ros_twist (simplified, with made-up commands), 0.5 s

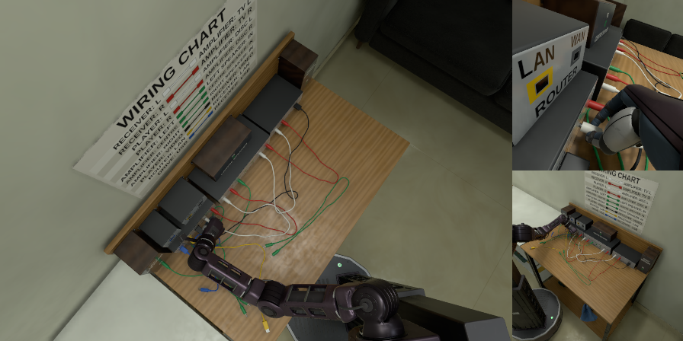R 506 -451 41, 26 -32 -91, -76 -65 1, 0, tips 12 30 104, 13 49 105, 6 38 53, -8 36 47, -18 35 43. Base. Camera 341 -323 1240, -3 -24 -97, -99 14 0

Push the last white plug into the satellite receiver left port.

twist: {linear: {x: 0.001, y: -0.003, z: -0.001}, angular: {x: 0.00, y: 0.00, z: 0.00}}
gripper: {position: 0.000}
thumb: {thumb_x: 0.000, thumb_y: 0.000, thumb_z: 0.000}
index: {index_x: 0.000, index_y: 0.000, index_z: 0.000}
middle: {middle_x: 0.000, middle_y: 0.000, middle_z: 0.000}
ring: {ring_x: 0.000, ring_y: 0.000, ring_z: 0.000}
little: {little_x: 0.000, little_y: 0.000, little_z: 0.000}
cmd_vel: {linear: {x: 0.000, y: 0.000}, angular: {z: 0.000}}
